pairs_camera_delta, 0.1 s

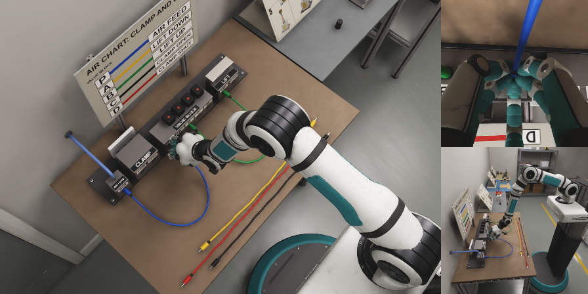R -143 0 1467, -54 -8 84, -83 -9 -55, 7, tips 0 -15 147, 14 -2 147, 6 6 144, -6 8 145, -9 -5 145. Base. Camera 2264, 0 -38 -93

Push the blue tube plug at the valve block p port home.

position x=+0 y=+1 z=+0 rotation rx=+0.0 ry=+0.0 rz=-0.1 grip=-7 thumb thumb_x=+0 thumb_y=+5 thumb_z=-2 index index_x=-7 index_y=-1 index_z=-3 middle middle_x=-1 middle_y=+1 middle_z=+0 ring ring_x=+1 ring_y=-2 ring_z=-2 little little_x=+2 little_y=+2 little_z=-2 | base forward=+0 left=+0 turn_left=+0.0
